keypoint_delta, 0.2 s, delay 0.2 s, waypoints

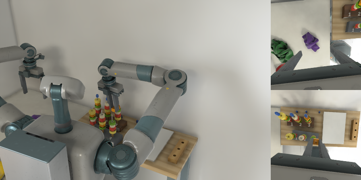R -104 872 1362, 10 98 15, 83 0 -55, 23. L -557 860 1492, 0 100 0, 92 0 -40, 128. Base. Camera 1090, 0 49 87, 100 -1 0

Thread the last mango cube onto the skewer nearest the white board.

R487511503502500496495500502 L500500500501500500501500500 B500500500
